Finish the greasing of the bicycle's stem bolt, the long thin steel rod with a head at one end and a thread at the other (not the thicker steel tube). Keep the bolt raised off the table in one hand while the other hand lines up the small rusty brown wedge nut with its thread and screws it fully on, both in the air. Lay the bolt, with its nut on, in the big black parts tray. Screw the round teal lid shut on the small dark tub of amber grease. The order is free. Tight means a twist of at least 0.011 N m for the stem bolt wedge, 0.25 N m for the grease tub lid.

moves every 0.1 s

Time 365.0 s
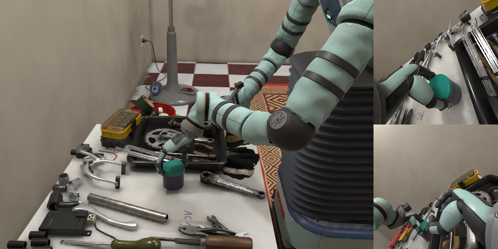C527 R515617496476500403403500524012t514522590i515557591m506536562e594585576 L492637451501600500591499542060t514495605i518422607m503424605e553578399

hold
L501501500t499473497i500513501m501512499
L501498499t499475497i500512501
L500497499t499476497i500511501m501511499
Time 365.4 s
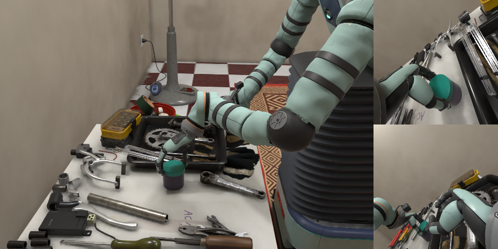C527 R515617496476500403403500524012t514522590i515557591m506536562e594585576 L492637451501600500591499542060t513495605i518422607m503423605e554578399

L500497500500499501500t500477498i499510501
L500498500500495501500t500478498
L500500500500491500500
L500501500500493500500t500479498i499510501
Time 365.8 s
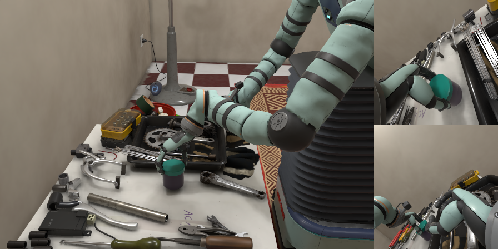C527 R515617496476500403403500524012t514522590i515557591m506536562e594585576 L492636450501600500588499548060t512495605i518422607m503423605e554580401

L501500500500496500500i499509501
Lm501511499
hold
hold
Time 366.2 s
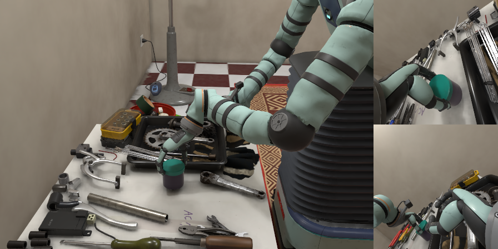C527 R515617496476500403403500524012t514522590i515557591m506536562e594585576 L492636450501600500586499551061t512495605i518422607m503423605e555580402

hold
hold
hold
L500502500t501480498m500511499
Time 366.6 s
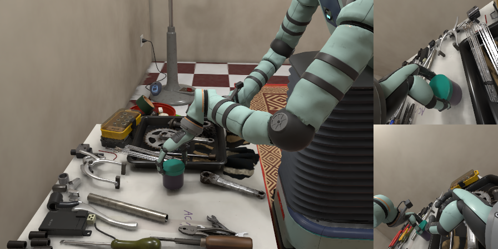C527 R515617496476500403403500524012t514522590i515557591m506536562e594585576 L492636450501600500586499551061t512495605i518422607m503423605e555580402

L500503500
hold
L501502500
hold
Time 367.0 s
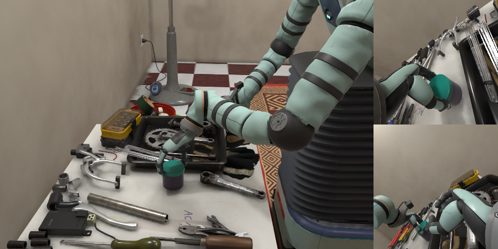C527 R515617496476500403403500524012t514522590i515557591m506536562e594585576 L492637451501600500586499551061t513496605i518422607m503423605e555580402

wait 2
Lt500490500i500505501m500505500
Lt500501500i500501500m500501500
Li500499500m500499500
Lt500501500i500498500m500498500
Lt500501500i500498500m500497500
Lt500502500i500498499m500497500
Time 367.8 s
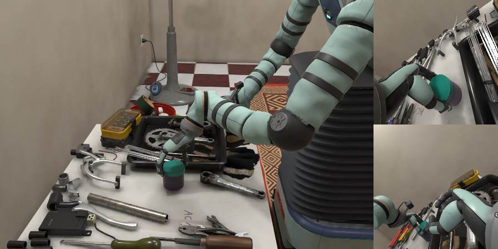C527 R515617496476500403403500524012t514522590i515557591m506536562e594585576 L492637451501600500586499551067t513499605i518419607m503421605e555580402

Lt500508500i500496499m500494500
Li500493498m501495500
hold
Lt500501500
hold
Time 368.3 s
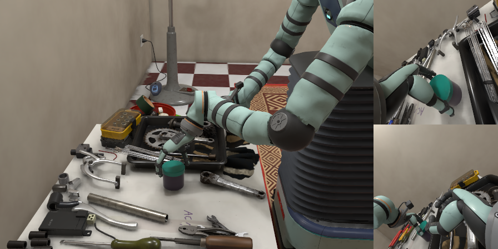C527 R515617496476500403403500524012t514522590i515557591m506536562e594585576 L492637451501600500586499551080t512506605i518413605m504415605e555580402

L500500500i500501500
Li500503501
hold
L501502500
L501505500500500501500
L501507500499500502500
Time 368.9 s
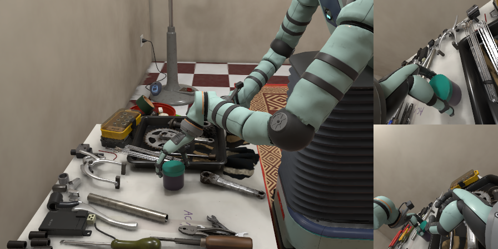C527 R515617496476500403403500524012t514522590i515557591m506536562e594585576 L492638451501600500586499551078t512506605i518415606m504415605e555580402

L500507500
L500506500
hold
hold
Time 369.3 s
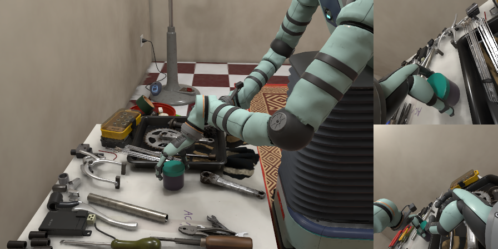C527 R515617496476500403403500524012t514522590i515557591m506536562e594585576 L491640451499600499586501551078t512506605i518415606m504415605e555581403

hold
Rt501500501i500501502m500500501 Li500500499
Rt501495507i499508509m499501510
Rt501483513i500520513m498509527
Rt500475513i502526511m498534540 Li500499500
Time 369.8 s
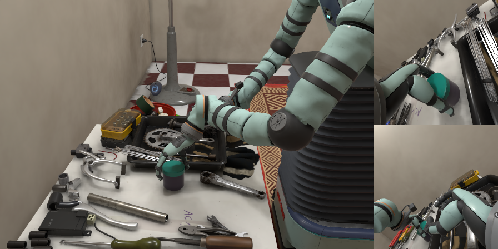C527 R515617496476500403403500524022t515516597i514566601m505537573e594585576 L491640451499600499586501551078t512506605i518416605m504415605e555581403

Rt500474506i503521504m499550532
Rt498483500i504511500m500545516
Rt498491498i502505499m500522502
Rm500510500
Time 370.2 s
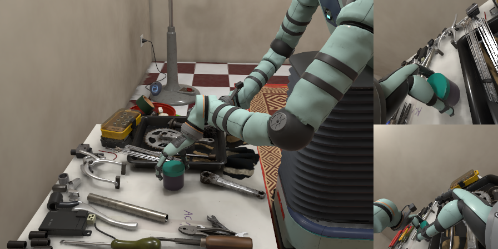C527 R515617496476500403403500524081t513491604i517586605m504586605e594585576 L491640451499600499586501551078t512506605i518415605m504415605e555581403

Rm500504500
Lt500497500i500504500m500504500
Lt500496500i500505500m500506500
Lt500496500i500505500
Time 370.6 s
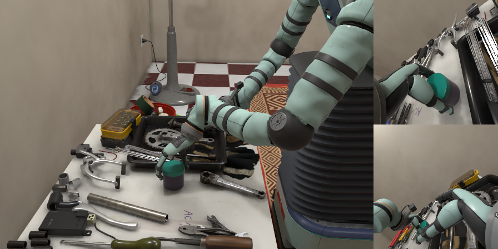C527 R515617496476500403403500524081t513489603i517587605m503590605e594585576 L491640451499600499586501551072t513503605i518419605m504418605e555581403

Lt500497500i500504500m500505501
Lt500497500i500505500m500505500
Lt500497500m500505500
Lt500497500i500504500m500505500
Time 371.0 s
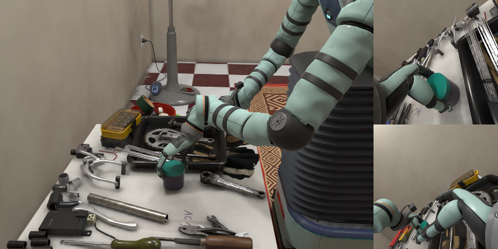C527 R515617496476500403403500524081t513489603i517587605m503590605e594585576 L491640451499600499586501551063t513499605i518424605m504424605e555581403

Lt500497500i500505500m500505500
Lt500497500i500503500m500501500
Lt500488500i500507500m500503499
Lt501479500i499512500m500506499
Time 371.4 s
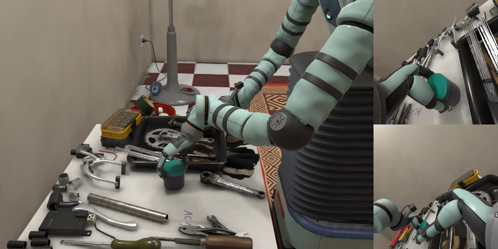C527 R515617496476500403403500524081t513489603i517587605m503590605e594585576 L491640451499600499586501551060t513498605i518426605m504426605e555581403

Lt501478499i499513499m500507499
Lt501477498i499516499m500510499
Lt501478498
hold
hold
